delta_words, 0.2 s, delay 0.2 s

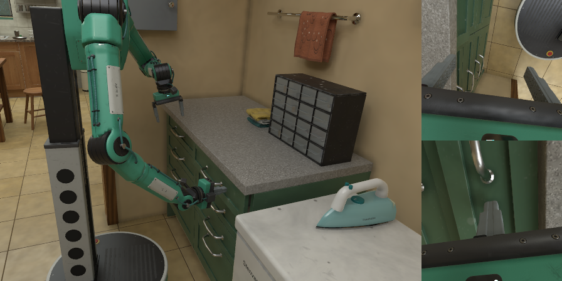R 84 686 1155, 78 14 61, 11 -99 9, 0. L -166 472 1431, 16 98 6, -91 18 -38, 108. Base. Camera 1485, 2 38 93, 100 -5 0

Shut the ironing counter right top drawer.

R right 9 down 1 away 3 tipaway 0 L right 0 B500500500
